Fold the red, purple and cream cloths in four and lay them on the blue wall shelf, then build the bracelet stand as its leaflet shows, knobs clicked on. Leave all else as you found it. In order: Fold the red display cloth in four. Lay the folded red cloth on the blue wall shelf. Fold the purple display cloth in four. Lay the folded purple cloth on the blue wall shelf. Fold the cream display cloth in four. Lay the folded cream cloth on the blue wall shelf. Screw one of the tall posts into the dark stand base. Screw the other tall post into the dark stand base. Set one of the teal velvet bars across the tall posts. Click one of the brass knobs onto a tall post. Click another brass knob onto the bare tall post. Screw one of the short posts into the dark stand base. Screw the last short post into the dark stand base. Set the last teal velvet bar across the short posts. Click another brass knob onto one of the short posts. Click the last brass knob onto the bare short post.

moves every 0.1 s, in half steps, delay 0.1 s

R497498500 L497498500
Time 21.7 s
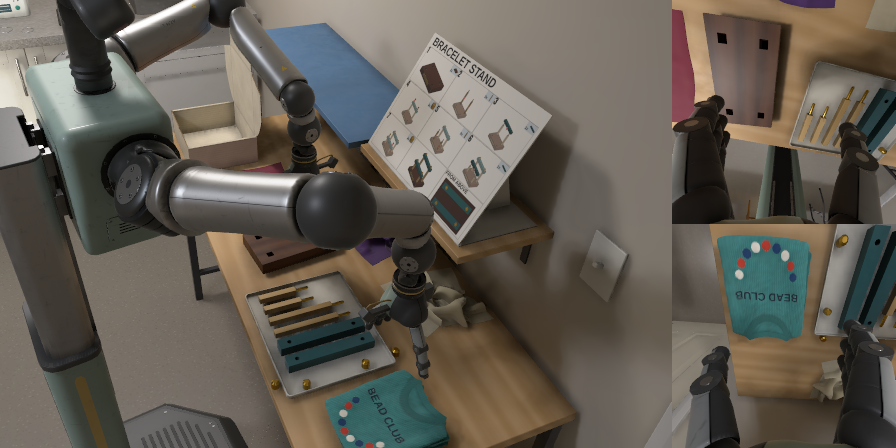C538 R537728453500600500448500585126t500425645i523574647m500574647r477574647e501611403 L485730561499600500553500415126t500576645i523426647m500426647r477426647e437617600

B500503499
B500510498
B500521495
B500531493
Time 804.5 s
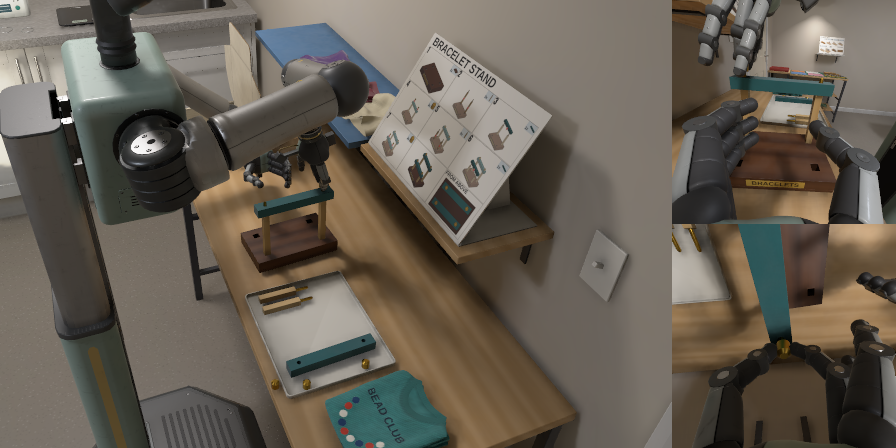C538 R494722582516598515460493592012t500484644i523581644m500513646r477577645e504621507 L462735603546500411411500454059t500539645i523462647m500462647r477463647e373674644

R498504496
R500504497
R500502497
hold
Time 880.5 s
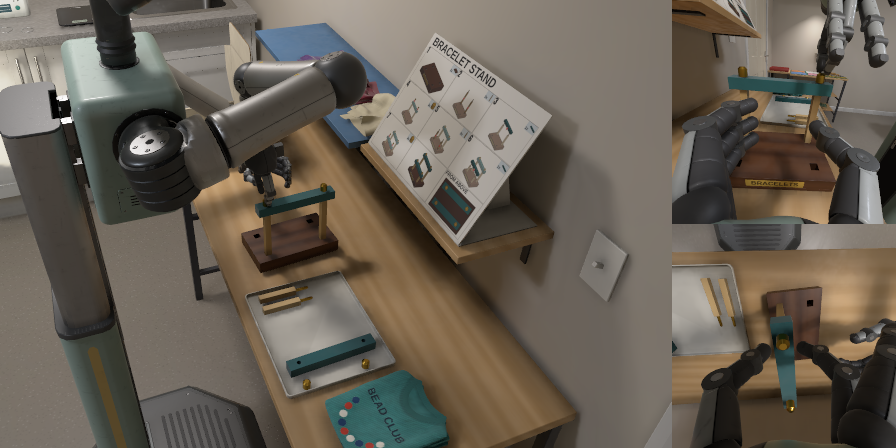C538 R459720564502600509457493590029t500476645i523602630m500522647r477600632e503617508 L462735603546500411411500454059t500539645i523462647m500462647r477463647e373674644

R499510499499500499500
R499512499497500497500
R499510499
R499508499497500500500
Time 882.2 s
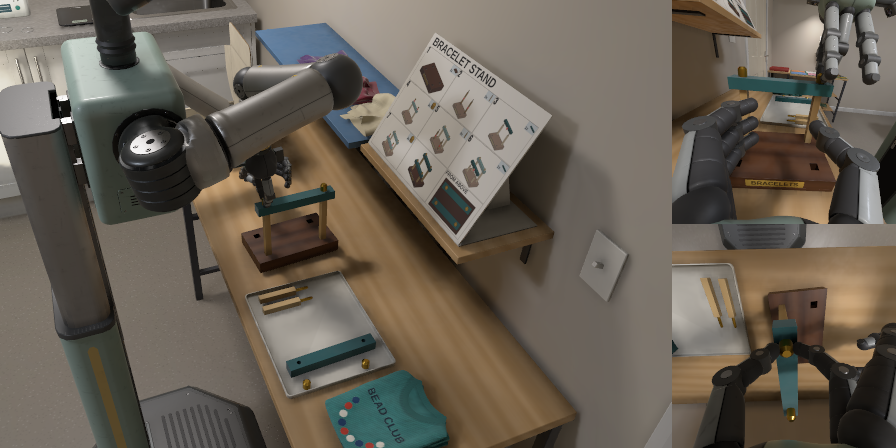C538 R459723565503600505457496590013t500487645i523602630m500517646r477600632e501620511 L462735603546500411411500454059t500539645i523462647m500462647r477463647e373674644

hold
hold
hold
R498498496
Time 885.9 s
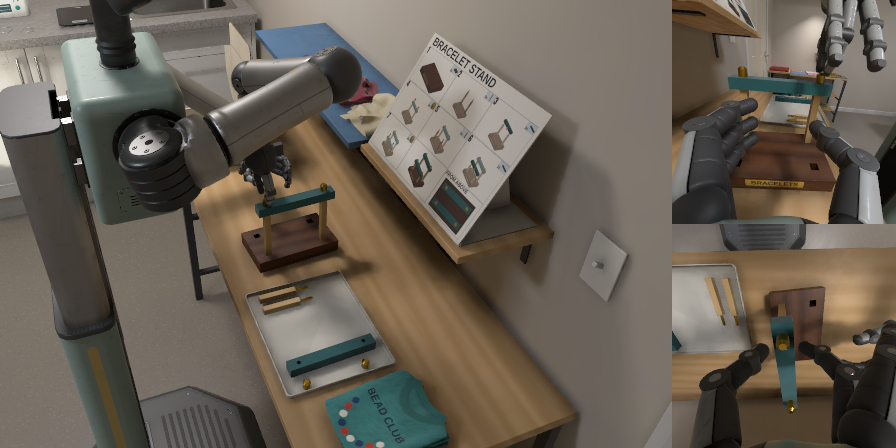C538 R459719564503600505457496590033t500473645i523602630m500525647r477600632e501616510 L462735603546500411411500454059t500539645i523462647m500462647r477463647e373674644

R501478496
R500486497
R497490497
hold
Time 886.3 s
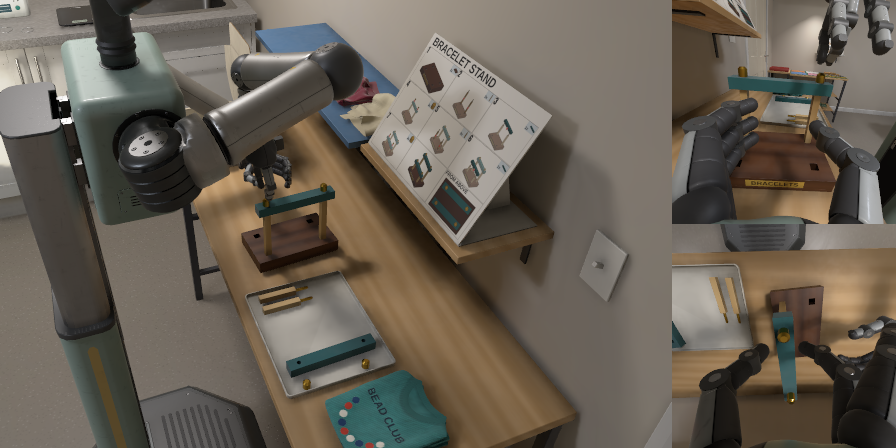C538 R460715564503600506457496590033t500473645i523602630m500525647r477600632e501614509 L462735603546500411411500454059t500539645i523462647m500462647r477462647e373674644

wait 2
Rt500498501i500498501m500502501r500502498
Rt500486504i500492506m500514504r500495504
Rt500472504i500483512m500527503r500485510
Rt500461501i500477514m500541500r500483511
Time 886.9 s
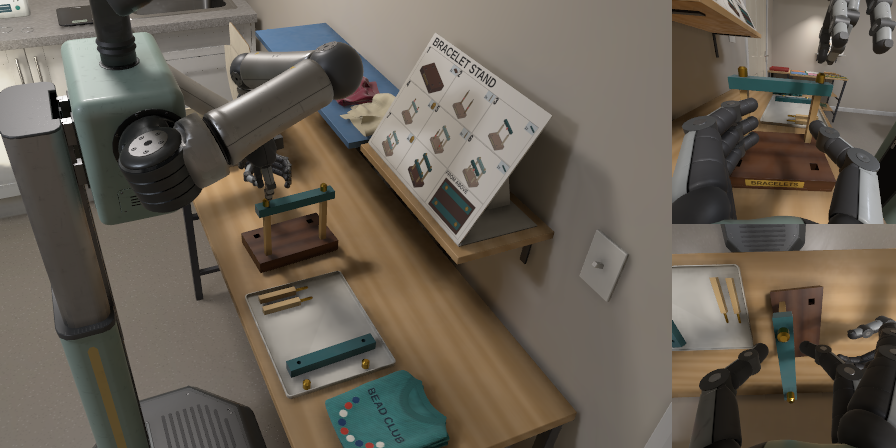C538 R460715564503600505457496590040t500470646i523599632m500528648r477598633e501613509 L462735603546500411411500454059t500539645i523462647m500462647r477463647e373674644

Rt500464497i500480511m500536496r500482509
Rt500476496i500487506r500490504
Rt500485496m500510497r500496500
hold
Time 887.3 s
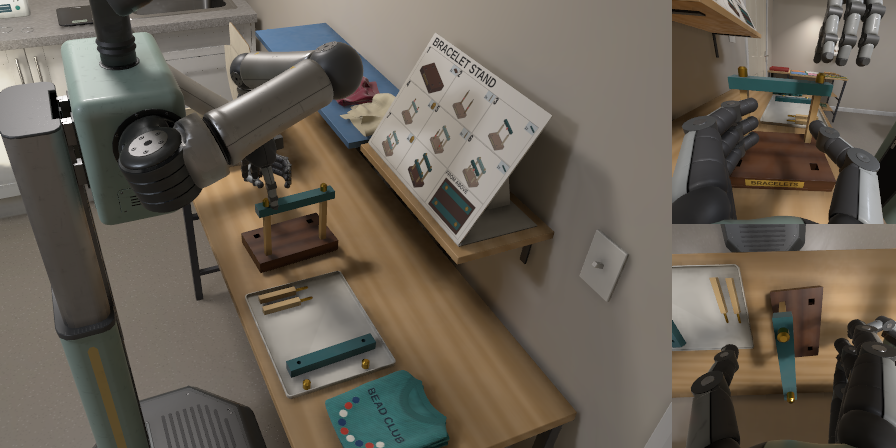C538 R460715564503600505457496590120t500432647i523576646m500570648r477573649e501613509 L462735603546500411411500454059t500539645i523462647m500462647r477462647e373674644

hold
R501498493499498499500t500502499i500496500m500496500r500499498
R507498487499494499500t500506499i500492500m500492500r500494499
R512498478500486500500t500509500i500490500m500490500r500491500
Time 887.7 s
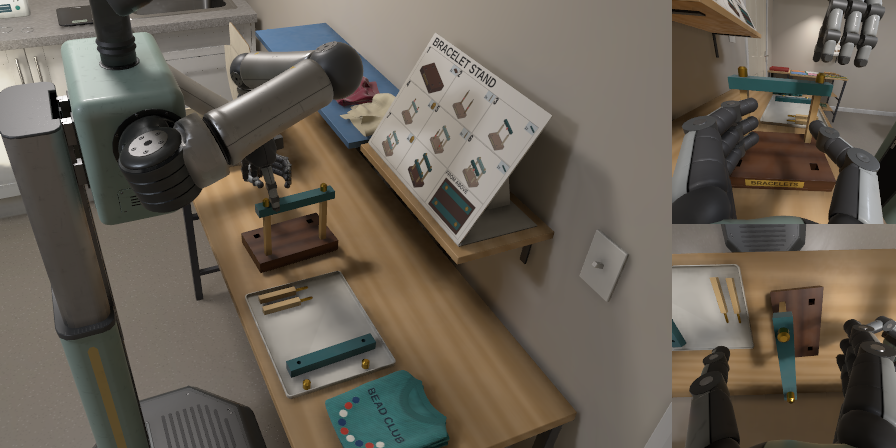C538 R460715564503600505456497590126t500426645i523573646m500572647r477572647e501613509 L462735603546500411411500454059t500539645i523462647m500462647r477462647e373674644

R519496468500480500500t500510500i500490500m500490500r500490500
R527496457499472499500t500509500i500490500m500490500r500490500
R531496450496466499500t500508500i500489500m500489500r500490500
R532496448496466499500t500506500i500489500m500489500r500489500
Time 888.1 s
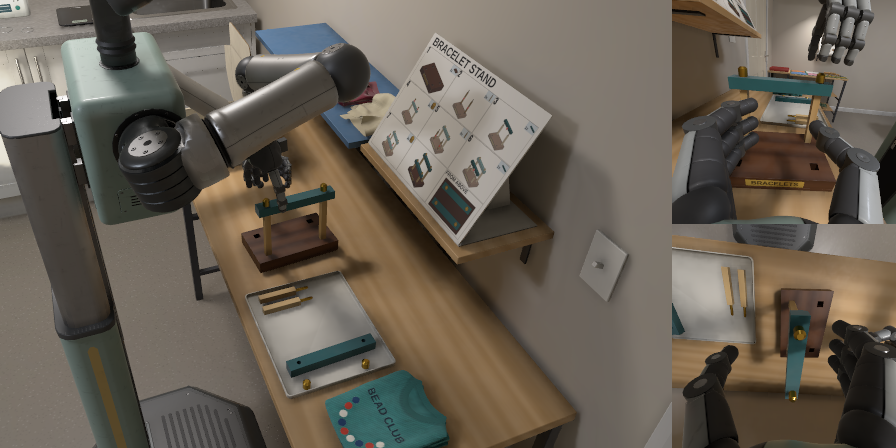C538 R464715558503600505444497583105t500437646i523560647m500559647r477560647e505612503 L462735603546500411411500454059t500539645i523462647m500462647r477463647e373674644

R531496450497466500500t500506499i500489500m500489500r500489500
R530498451497464500500t500507499i500489500m500489500r500489500
R530498451497464500500t500508499i500489500m500488500r500489500e514486453
R528498450496464499500t500509500i500488500m500488500r500489500
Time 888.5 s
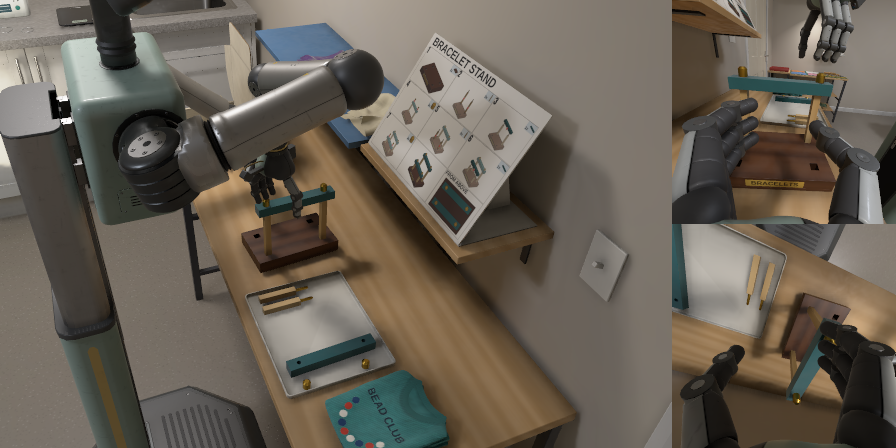C538 R471714547502600504424499565084t500444645i523547647m500546647r477547647e510610492 L462735603546500411411500454059t500539645i523462647m500462647r477462647e373674644

R527498451496464499500t500510500i500488500m500488500r500488500
R527498454497464500500t500510500i500488500m500489500r500488500
R526498455499466499500t500510500i500495500m500495500r500495500
R524502454499464499500t500510500i500495500m500496500r500495500
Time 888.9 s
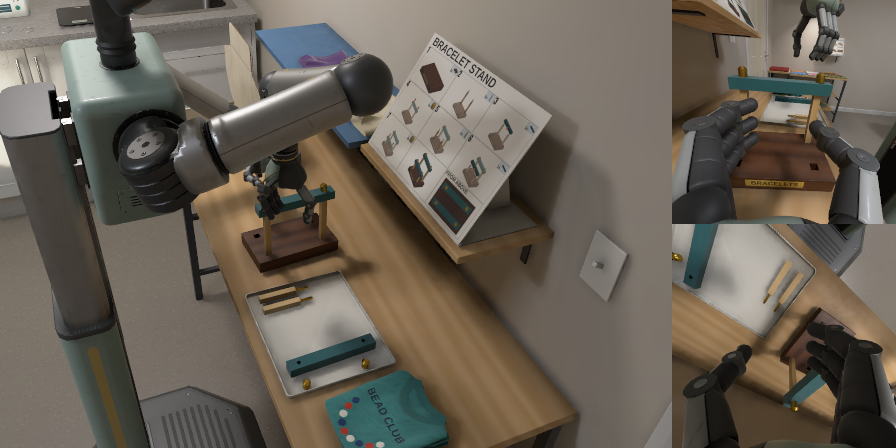C538 R477714538502600503409501542060t500454645i523533647m500532647r477534647e512607481 L462735603546500411411500454059t500539645i523462647m500462647r477463647e373674644

R523504455497464500500t500510500
R524508457497464500500t500511500
R523510458497464500500t500510499i500494499m500494499r500493499e507498457
R523514458497464500500t500501500i500499500m500499500r500499500e506504462
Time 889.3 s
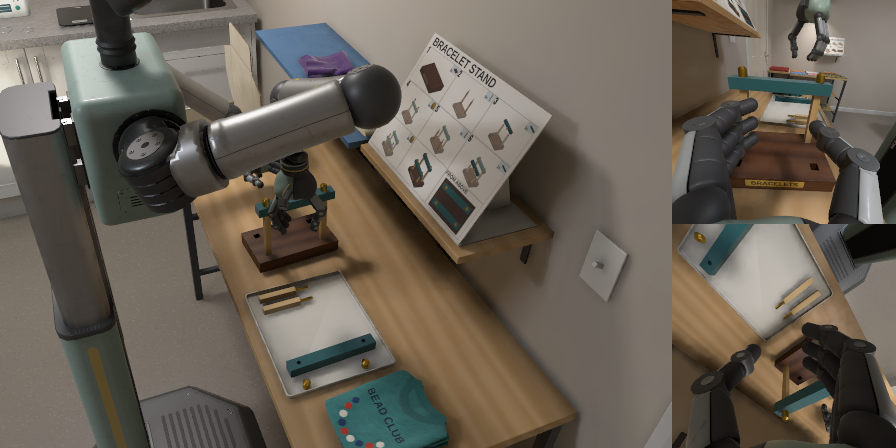C538 R483715528502600503401502516046t500465645i523529647m500529647r477529647e515607471 L462735603546500411411500454059t500539645i523462647m500462647r477463647e373674644

R521516460499464501500t500501500e506506459
R523518458499464501500t500501500m500502500r500502500
R521518460497466500500
R521522460497464500500i500501500
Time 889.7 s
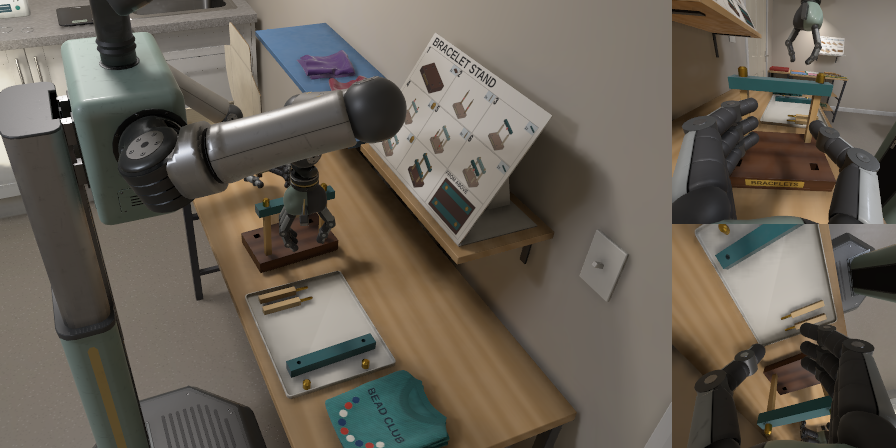C538 R488719520501600503401501488040t500469645i523527647m500527647r477528647e516608461 L462735603546500411411500454059t500539645i523462647m500462647r477463647e373674644

R522522463499464501500
R520524461499464501500
R520524461499464499500
R517524461499464499500e503524465
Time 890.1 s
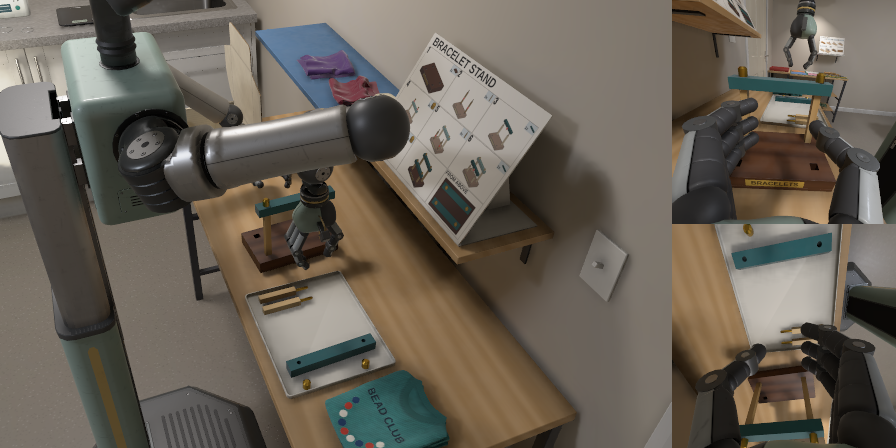C538 R493724512500600501407501462040t500470645i523528647m500528646r477528647e517611453 L462735603546500411411500454059t500539645i523462647m500462647r477462647e373674644

R517524461499464501500e503534456
R517524461499464501500e500532459
R517522461499464499500e499532460
R516520463499462499500e499536455
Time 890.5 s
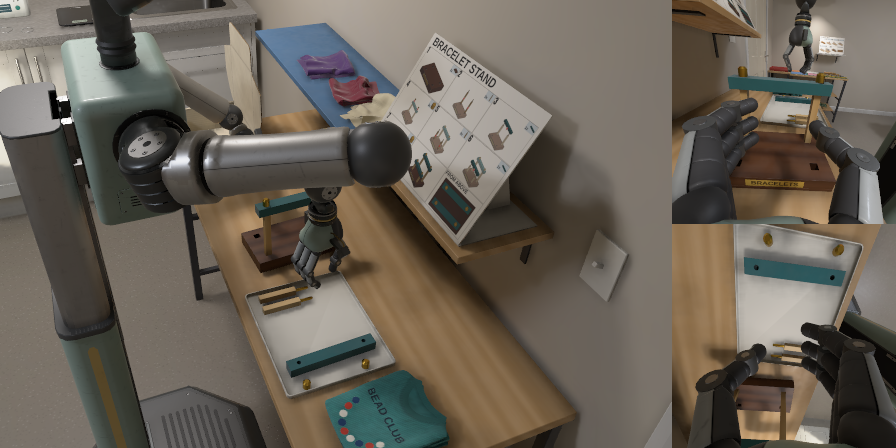C538 R498730504500600501421500439040t500470645i523528647m500528646r477528647e517617444 L462735603546500411411500454059t500539645i523462647m500462647r477462647e373674644

R513520463499462501500e496530455
R514520461499464501500e493528455
R514520461500464500500e490532455
R513520463500464500500e489528456
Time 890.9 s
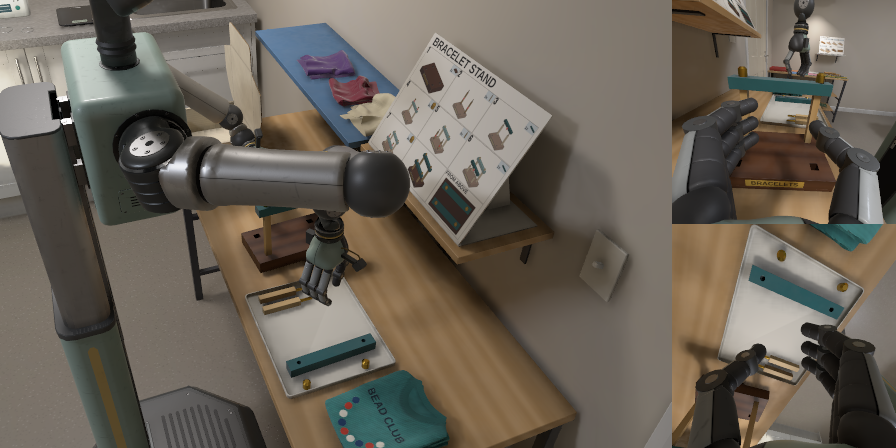C538 R501734496500600500440500420040t500470645i523528647m500528646r477528647e516624434 L462735603546500411411500454059t500539645i523462647m500462647r477463647e373674644

R513520463500464500500e489514465
R513518463500464500500e486520459
R514518464500464500500e485528458
R513520463500464500500
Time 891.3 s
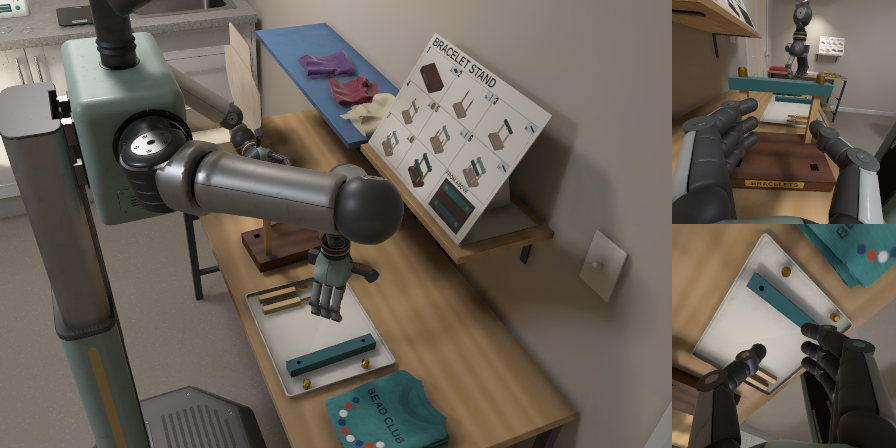C538 R505739488500600500464500407040t500470645i523528647m500528646r477528647e513629425 L462735603546500411411500454059t500539645i523462647m500462647r477462647e373674644

R513520463500464500500
R512520464500464500500e483520465
R512520464500464500500e483526465
R512520464500464500500
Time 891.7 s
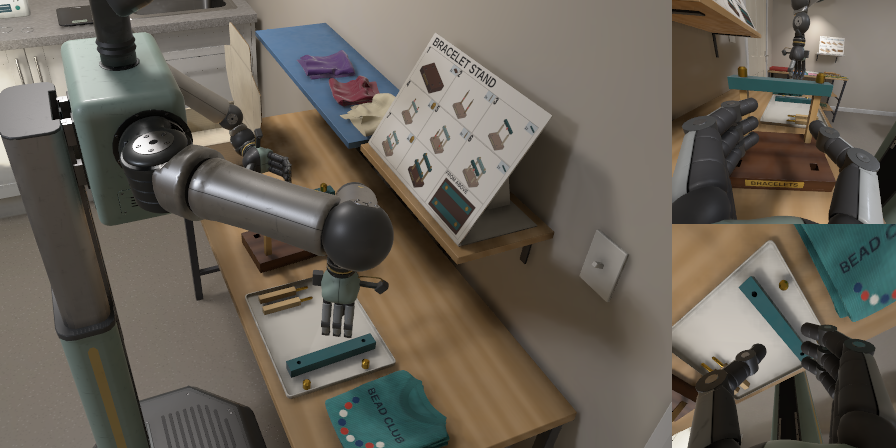C538 R508743480500600500490500400040t500470645i523528647m500528646r477528647e509634417 L462735603546500411411500454059t500539645i523462647m500462647r477462647e373674644

R513520466500464500500
R513520466500464500500
R512520467500464500500e484514474
R508518471501468499500e481520477
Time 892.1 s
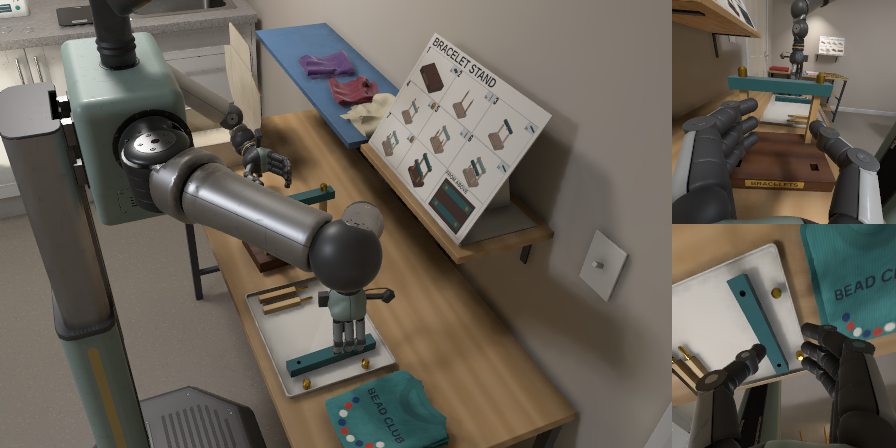C538 R511748473500600500517500402040t500470645i523528647m500528646r477528647e506637410 L462735602546500411411500454059t500539645i523462647m500462647r477463647e373674644

R505514477500476500500e488512481
R504508484500484500500e494506495
R503504491500490500500
hold
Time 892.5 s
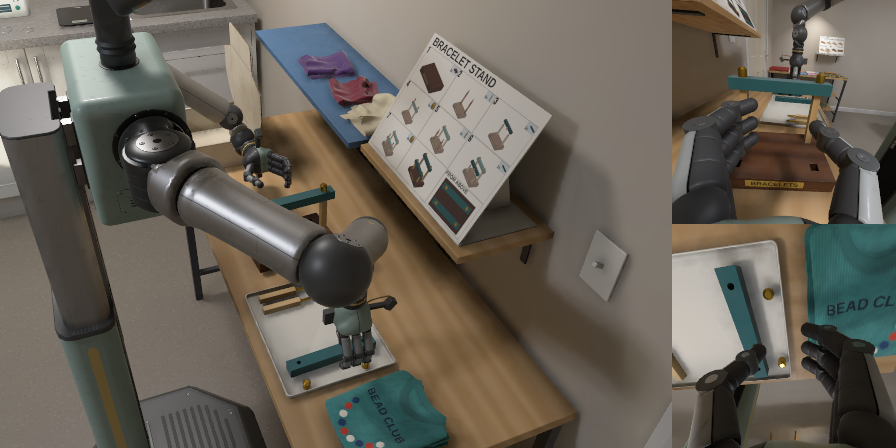C538 R513751468500600500536500407040t500470645i523528647m500528646r477528647e503639406 L462735602546500411411500454059t500539645i523462647m500462647r477462647e373674644

hold
hold
hold
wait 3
L483480489507506487500t500496500i500504500m500504500r500504500
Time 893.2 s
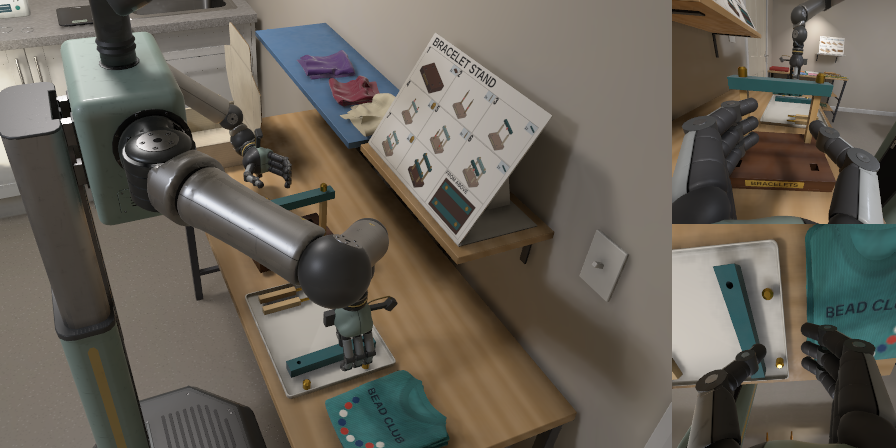C538 R513752467500600500537500407040t500470645i523528647m500528646r477528647e502639406 L462735602546500411411500454059t500539645i523462647m500462647r477463647e373674644

L467462480513510471500t500493500i500507500m500507500r500507500
L464456477516512466500t500490500i500510500m500510500r500510500
L468460475516514468500t500488500i500511500m500511500r500511500
L472460477517514467500t500498500i500501500m500501500r500501500
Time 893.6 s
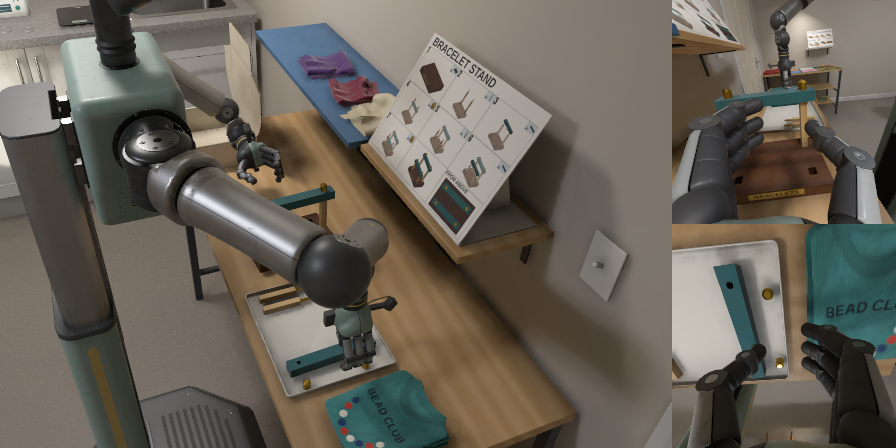C538 R513752467500600500537500407040t500470645i523528647m500528646r477528647e502639406 L456728599539500408410521462045t500532645i523470647m500470647r477470647e370668646

L477462478515514467500t500492498i500504499m500504499r500504499
L482464481515514467500t500498500i500502500m500502500r500502500
L487466482515514467500t500495500i500505500m500505500r500505500
L491468483515516467500i500505500m500505500r500504500
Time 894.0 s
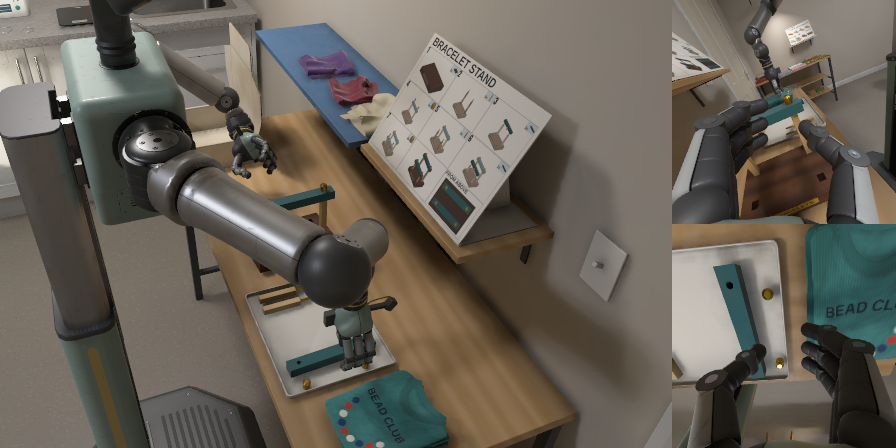C538 R513752467500600500537500407040t500470645i523528647m500528646r477528647e502639406 L452721594530503405415547475034t500526644i523474646m500474647r477474646e369660649

L495470482515518467500t500493498i500504499m500504499r500504499
L498470479513518468500t500483494i500509497m500509497r500509497
L498470479513518468500t500499500i500501500m500501500r500501500
L501472479513518468500t500494499i500504500m500504500r500503500
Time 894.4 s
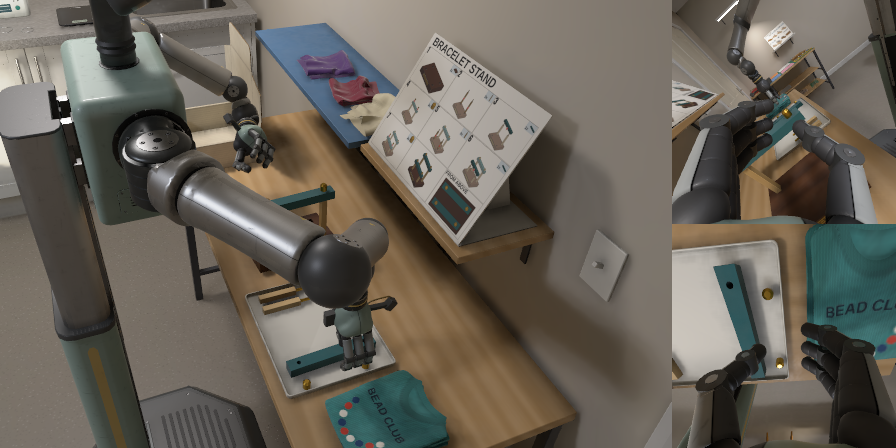C538 R513752467500600500537500407040t500470645i523528647m500528646r477528647e502639406 L451714590519507402427568490017t500516642i523481645m500481645r477481645e371657650

L502474480513518466500t500508503i500497502m500497502r500497502
L502476477512518467500t500506502
L504476479513518468500
L506478479512518470500
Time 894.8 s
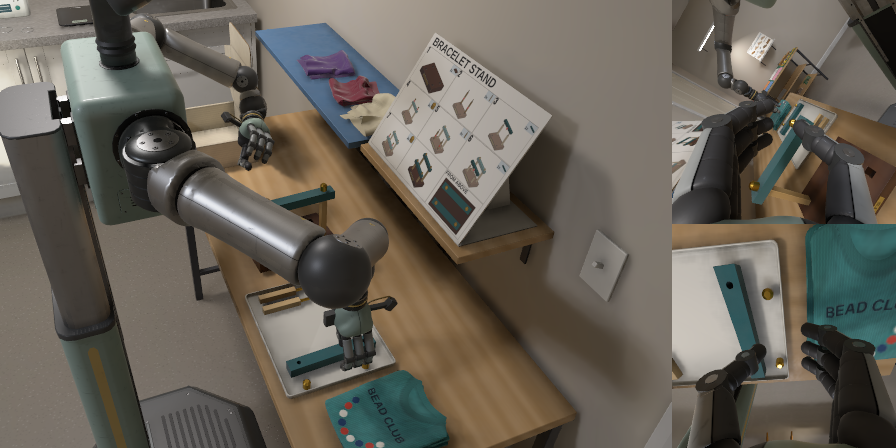C538 R513752467500600500537500407040t500470645i523528647m500528646r477528647e502639406 L451709586509513401446584506024t500521644i523480647m500480647r477479647e376655651

L508478477510520469500i500499500m500499500
L508480474510520469500
L508480474510520469500
L509480473509522470500
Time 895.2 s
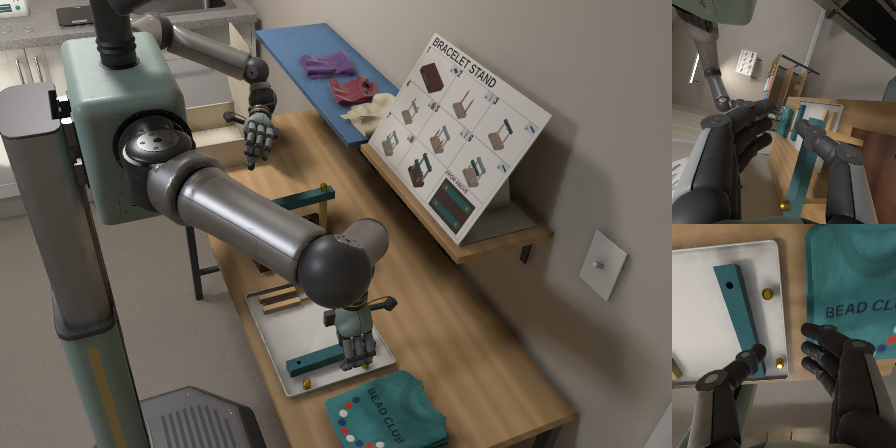C538 R513752467500600500537500407040t500470645i523528647m500528646r477528647e502639406 L453705581498521402469593520026t500523645i523479647m500479647r477479647e381654652

L509482473509522470500
L509484470510520469500
L509486470510520469500
L512488470509520467500
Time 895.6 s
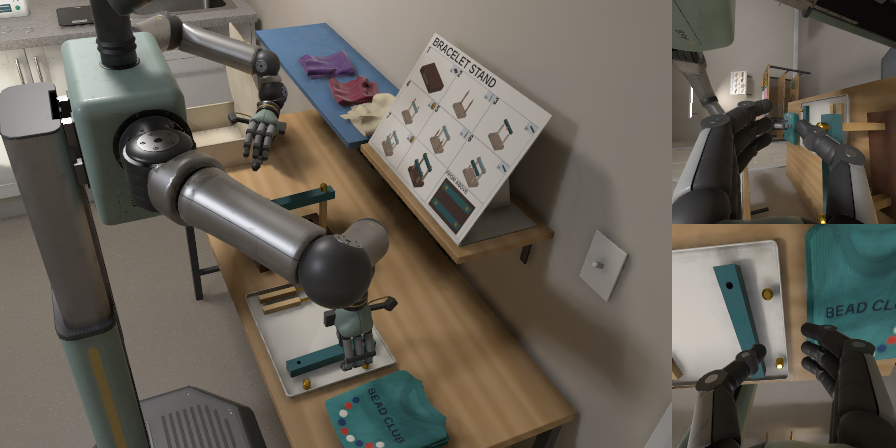C538 R513752467500600500537500407040t500470645i523528647m500528646r477528647e502639406 L455702575489529405495595530027t500523645i523478647m500478647r477479647e389653652

L512490470508522469500
L512494470509522470500
L512498467508524471500
L512500464508524471500
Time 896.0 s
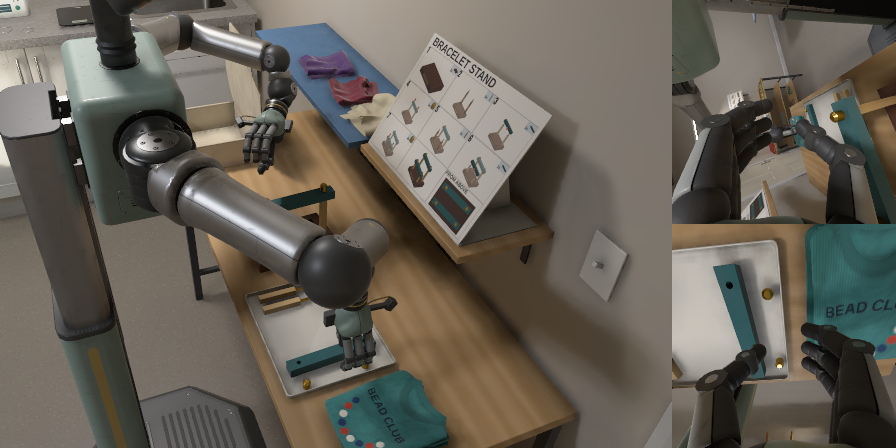C538 R513752467500600500537500407040t500470645i523528647m500528646r477528647e502639406 L458701569481539410522591535027t500523645i523478647m500478647r477479647e397653652

L512502467508522474500
L506502479505514483500
hold
hold
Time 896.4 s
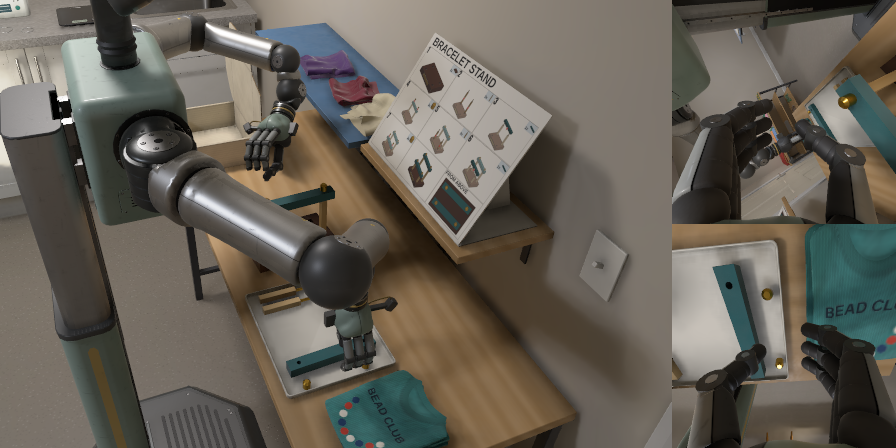C538 R514752467500600500537500407040t500470645i523528647m500528646r477528647e502639406 L461701563476546414540585534027t500523645i523478647m500478647r477479647e406652650

L496498502500500500500
L499498499500502497500
L507502484502512489500
L512504470506520479500e549490489
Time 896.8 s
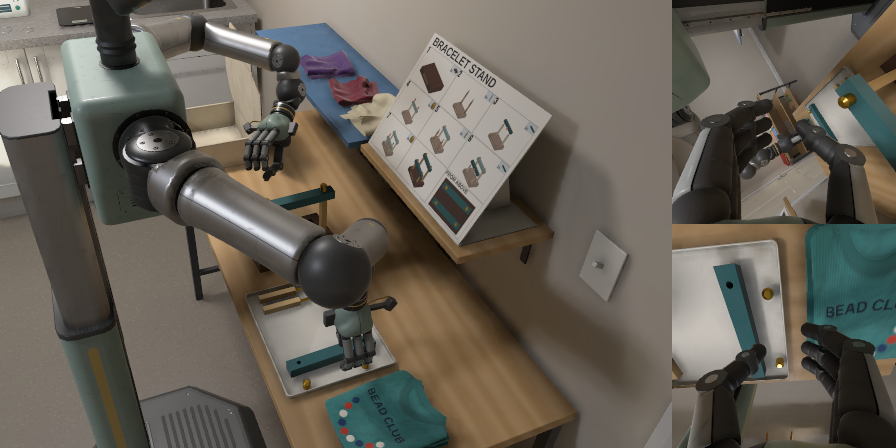C538 R513752467500600500537500407040t500470645i523528647m500528646r477528647e502639406 L461701563476546415543584534027t500523645i523478647m500478647r477479647e407652650

L514506461508524471500e555488486
L513508460508526471500
L512508461508526471500
L513508466508524471500
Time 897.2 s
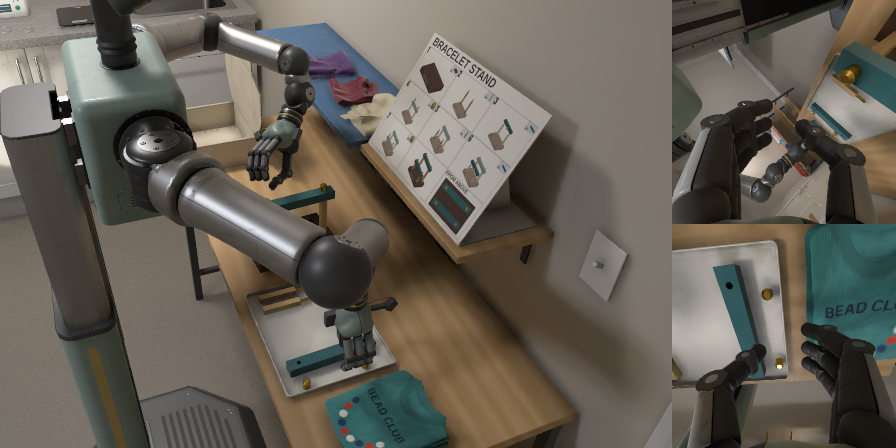C538 R513752467500600500537500407040t500470645i523528647m500528646r477528647e502639406 L464704555471556423564572528027t500523645i523478647m500478647r477479647e417651647

L512510467506524470500
L510510469506526473500
L509510470508528474500
L509512470506530476500
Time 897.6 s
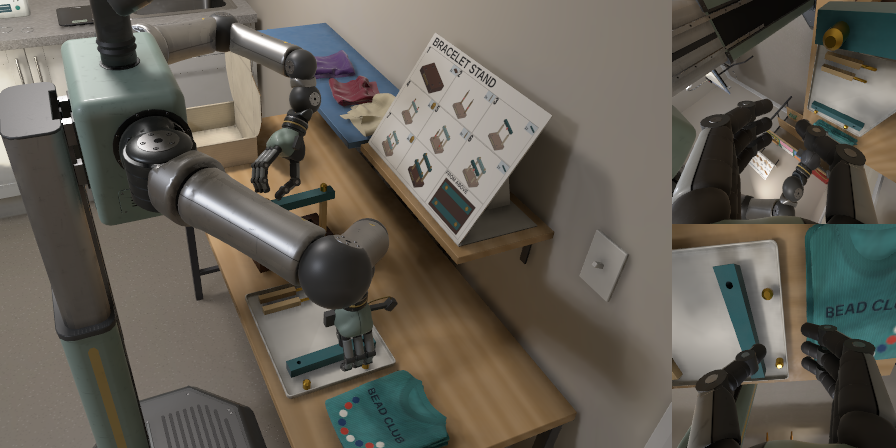C538 R513752467500600500537500407040t500470645i523528647m500528646r477528647e502639406 L467706548469566432582555517027t500523645i523478647m500478647r477479647e428649642

L509514470506530476500
L509516470508530477500
L510516471508530477500
L509518473506528476500
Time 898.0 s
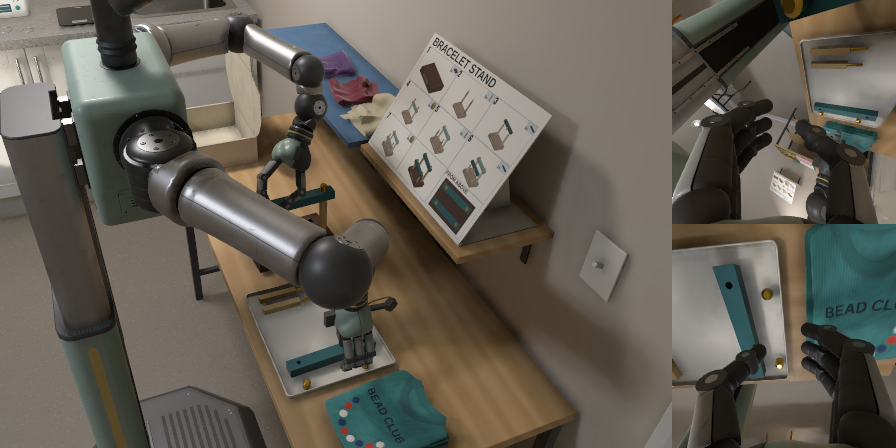C538 R513752467500600500537500407040t500470645i523528647m500528646r477528647e502639406 L470710542467575443592539499027t500523645i523478647m500478647r477479647e439646636

L508520474506528476500
L505522474508530477500
L506524476509530476500
L506524476508530474500
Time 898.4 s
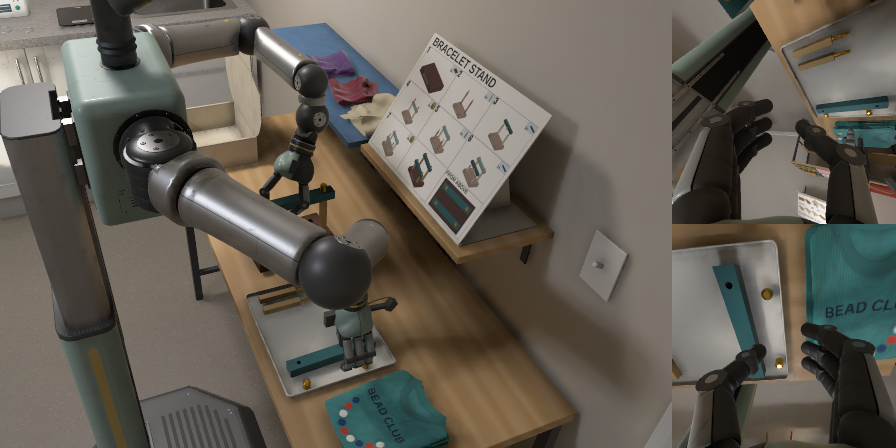C538 R513752467500600500537500407040t500470645i523528647m500528646r477528647e502639406 L472715536469583454595524480027t500523645i523478647m500478647r477479647e448644628

L505526477506530476500e534486464
L505528480506530479500
L505530480508530480500
L504534479511532483500
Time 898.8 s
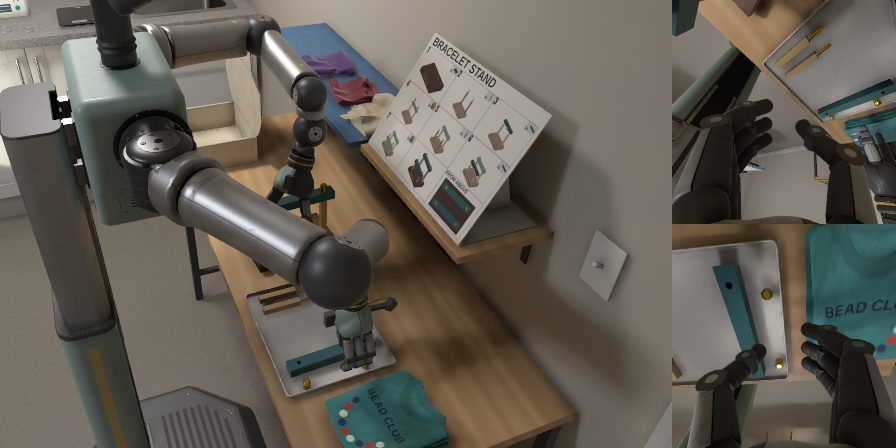C538 R513752467500600500537500407040t500470645i523528647m500528646r477528647e502639406 L474721532475590465591509459027t500523645i523478647m500478647r477479647e455641620

L504536479511534483500
L505540480511532483500
L504544481511532483500
L502546483511532483500
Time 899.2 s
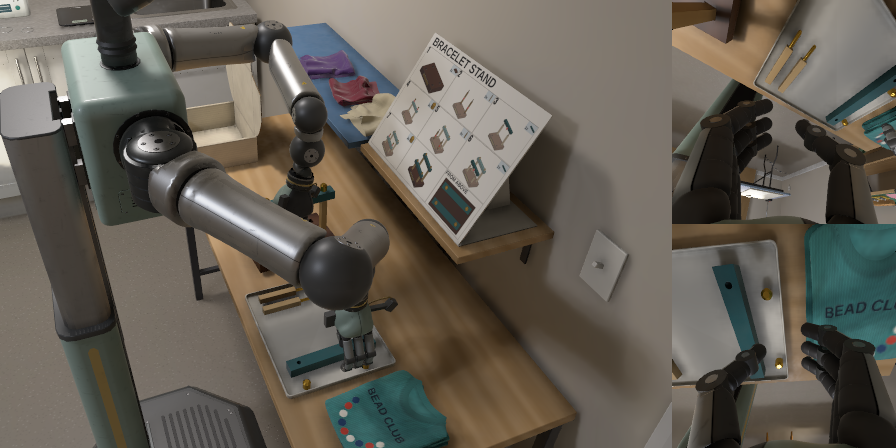C538 R513752467500600500537500407040t500470645i523528647m500528646r477528647e502639406 L476730527480596479578503438027t500523645i523478647m500478647r477479647e462641609

L504548484509532481500
L502552483509534481500
L501554484511532483500
L501556484511532483500
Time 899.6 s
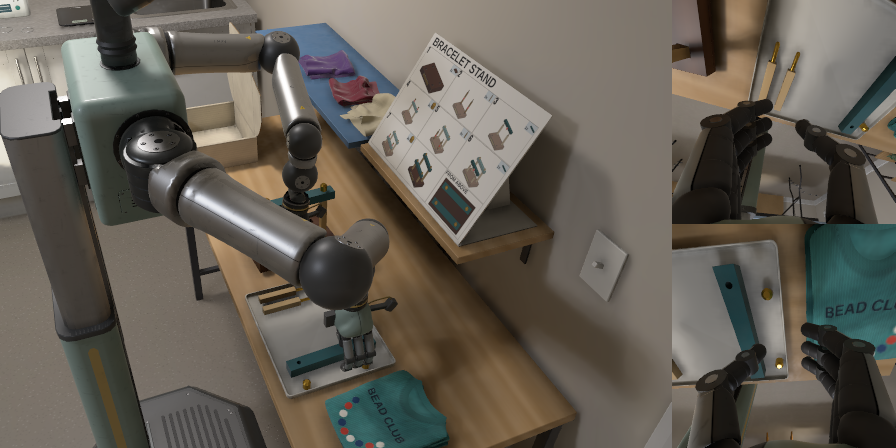C538 R513752467500600500537500407040t500470645i523528647m500528646r477528647e502639406 L478742524488599490560499420027t500523645i523478647m500478647r477479647e468643597

L502558486511532483500
L501556487511530483500
L500534494505520489500
hold
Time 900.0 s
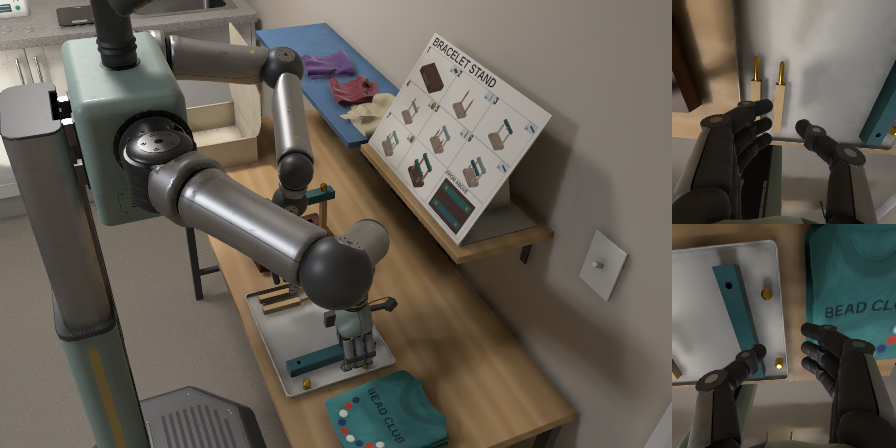C538 R513752467500600500537500407040t500470645i523528647m500528646r477528647e502639406 L479754521499600500541500409027t500523645i523478647m500478647r477479647e471647586

R497498503 L497498503
hold
hold
hold
